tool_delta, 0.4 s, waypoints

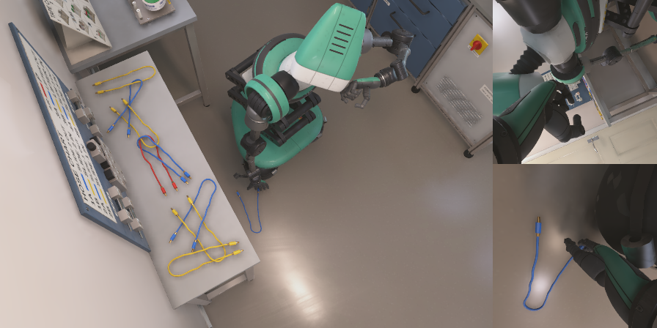R 11 2138 631, 9 66 -75, 16 73 66, 31, tips 69 87 86, 32 131 109, 5 135 118, -21 132 110, -46 112 95. L 371 1299 745, -45 30 -84, 88 0 -47, 14, tips 18 -26 106, 17 -68 108, 6 -43 74, -10 -40 66, -21 -39 60. Base. Camera 2209, -2 93 36, 100 2 0

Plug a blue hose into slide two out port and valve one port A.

R499502500503500499549t502436528i493499499m500500495r503503497l502503499 L499500501500500500499t500500500m500501500r500501500l500500499 B500500500
